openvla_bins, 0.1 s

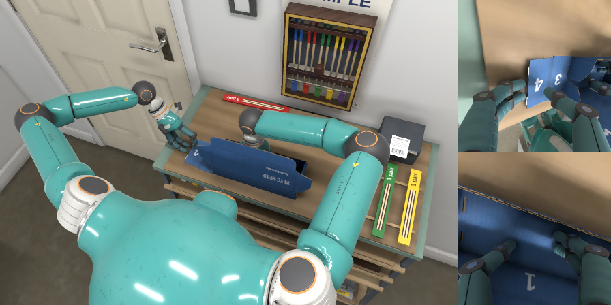R 84 46 1137, 10 54 83, 99 -5 -9, 60, tips 0 -40 145, 12 38 146, -12 38 147. L -130 -21 1190, 52 66 54, 76 -6 -65, 29, tips 0 24 145, 12 -23 147, -12 -22 147. Base. Camera 1855, -9 -55 -83

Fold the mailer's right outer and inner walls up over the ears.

128 128 128 128 128 128 124 128 128 128 128 128 128 128 128 128 130 129 129 128 128 128 59 128 128 128 128 128 128 128 128 128 128 128 128
